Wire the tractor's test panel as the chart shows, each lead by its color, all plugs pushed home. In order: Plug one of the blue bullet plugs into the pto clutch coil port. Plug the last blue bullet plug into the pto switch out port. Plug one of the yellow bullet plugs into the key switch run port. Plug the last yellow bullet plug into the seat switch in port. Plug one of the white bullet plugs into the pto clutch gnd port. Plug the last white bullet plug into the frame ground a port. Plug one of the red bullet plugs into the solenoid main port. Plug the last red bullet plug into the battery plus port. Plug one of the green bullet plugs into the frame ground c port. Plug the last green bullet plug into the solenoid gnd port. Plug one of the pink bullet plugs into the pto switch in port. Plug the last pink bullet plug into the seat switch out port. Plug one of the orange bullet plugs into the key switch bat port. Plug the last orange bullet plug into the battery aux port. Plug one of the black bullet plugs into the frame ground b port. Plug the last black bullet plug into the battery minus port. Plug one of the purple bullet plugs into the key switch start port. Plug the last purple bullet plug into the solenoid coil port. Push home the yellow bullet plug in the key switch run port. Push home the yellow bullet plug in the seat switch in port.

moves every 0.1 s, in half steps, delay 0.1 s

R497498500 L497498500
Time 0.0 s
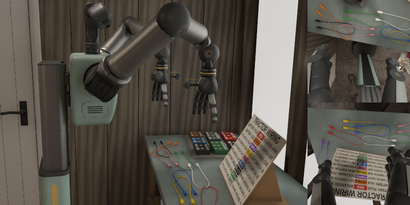C511 R550569566500600500476500597126t500425645i523574647m500574647r477574647e512484502 L508573652499600500523500403126t500576645i523426647m500426647r477426647e466482711

Ri500503499r500503499
Ri500511495r500511495
Ri500517491r500517491
Ri500521487r500521487
Ri500517489r500517489
Ri500511492r500511492
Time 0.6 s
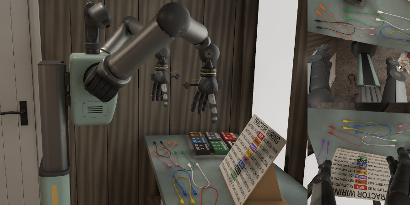C511 R550569566500600500476500597126t500424645i523595635m500574647r477595635e512484502 L508573652499600500523500403126t500576645i523426647m500426647r477426647e466482711

Ri500507494r500507494
hold
hold
Li500498499r500498499
Li500490495r500490495
Li500486493r500486493
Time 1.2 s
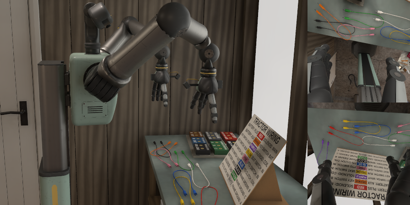C511 R550569566500600500476500597126t500424645i523602629m500574647r477602629e512484502 L508573652499600500523500403126t500576645i523425646m500426647r477425646e466482711

Li500480489r500480489
Li500485491r500485491
Li500487491r500487491
Li500491493r500491493
hold
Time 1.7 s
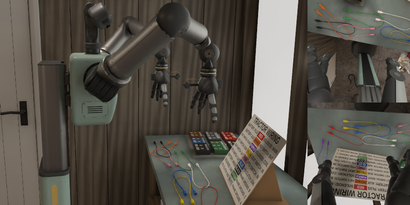C511 R550569566500600500476500597126t500424645i523602629m500574647r477602629e512484502 L508573652499600500523500403126t500576645i523402633m500426647r477402633e466482711

hold
R498488501t500504500m500496500 L497490500t500496500m500504500
R498472501t500507500m500493500e484474511 L497474500t500493500m500507500
R497464500t500510500m500490500e478468513 L497464500t500490500m500510500
R494466499t500511500m500490500 L496464501t500489500m500510500
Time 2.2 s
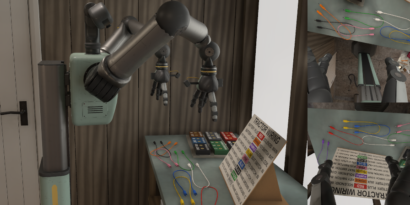C511 R550565566500600500476500597121t500430645i523602629m500568647r477602629e509480504 L509570652499600500523500403121t500571645i523398630m500432647r477398630e464480711

R496476501t500509500m500490500 L496476501t500491500m500511500
Rt500508499m500490499 Lt500492500m500511500
Rt500506499m500489499 Lt500494500m500511500
Rt500506500m500489500 Lt500494500m500511500
Rt500507500m500489499 Lt500494499m500511500
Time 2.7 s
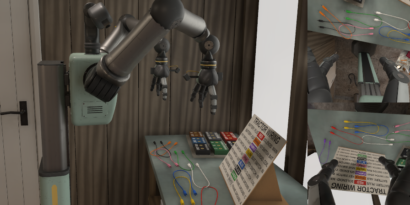C511 R550561566500600500476500597090t500443645i523602629m500550646r477602629e508479504 L509566652499600500523500403090t500558646i523398630m500450647r477398630e463479711

Rt500508500m500489494 Lt500493499m500511500
Rt500508500m500489489 Lt500492499m500511500
R494496499t500509499m500489486 L496498501t500491500m500512500
R494496499t500509496m500490490 L496498501t500491500m500512500
Rt500509493m500490495 Lt500491500m500512500
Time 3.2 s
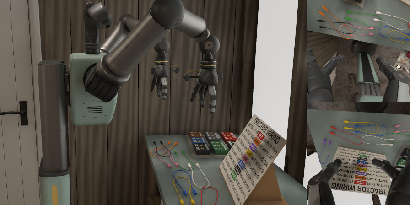C511 R550561566500600500476500597063t500452645i523602629m500533634r477602629e508479504 L508566652499600500523500403066t500548645i523398630m500465647r477398630e463479711

Rt500509490m500490498 Lt500491500m500512500
Rt500509487m500494499 L497498500t500491500m500511500
Rt500510489m500494499 Lt500490500m500506500
Rt500509494m500495500 Lt500489500m500505500
R497494500t500507498 L497494500t500488500
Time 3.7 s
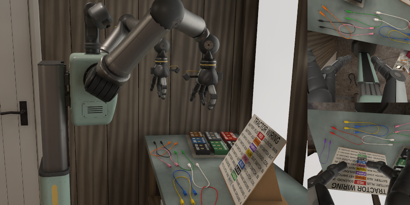C511 R549561566500600500476500597037t500468630i523602629m500522631r477602629e508479504 L508566652499600500523500403039t500536645i523398630m500479647r477398630e463479711

R497480500t500506500e502482503 L497480500t500488500e502482499
R497464500t500506501e502464503 L497464500t500497499m500502499e502464499
R496452501t500506501e501454504 L497452500t500493497i500501501m500512495r500501501e502456499
R496450501t500505500e501456504 L496450501t500498500i500500499m500499500r500500499e499456498
R498452501t500500499m500498499e501458504 L496452501t500496501m500497501e500458500
